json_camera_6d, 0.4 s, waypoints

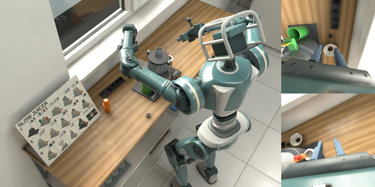R 262 -355 1930, -39 9 92, 79 -49 38, 36. L -63 -228 1843, 1 63 78, -59 -62 51, 40. Base. Camera 2271, 0 -63 -78
{"right": {"position": [0.262, -0.355, 1.930], "rotation": [-0.478, -0.870, -0.120, 0.788, -0.485, 0.379], "gripper": 0.036}, "left": {"position": [-0.063, -0.228, 1.843], "rotation": [-0.807, 0.464, -0.365, -0.591, -0.623, 0.513], "gripper": 0.040}, "base": [0.000, 0.000, 0.000]}

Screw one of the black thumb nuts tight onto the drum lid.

{"right": {"position": [0.262, -0.355, 1.930], "rotation": [-0.478, -0.870, -0.120, 0.788, -0.485, 0.379], "gripper": 0.036}, "left": {"position": [-0.072, -0.143, 1.972], "rotation": [-0.786, 0.483, -0.387, -0.619, -0.614, 0.491], "gripper": 0.040}, "base": [0.000, 0.000, 0.000]}
